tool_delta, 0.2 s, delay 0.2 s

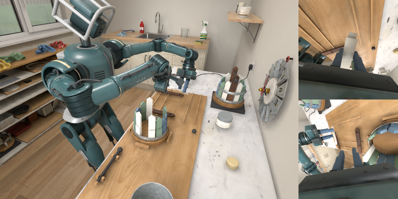R 87 381 729, 23 77 59, -28 64 -72, 24. L 205 485 903, -22 91 -35, 59 -16 -79, 30. Base. Camera 1501, 1 53 85, 100 -2 0

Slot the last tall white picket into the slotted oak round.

R501501501501500501500 L402521531486477448491 B500500500
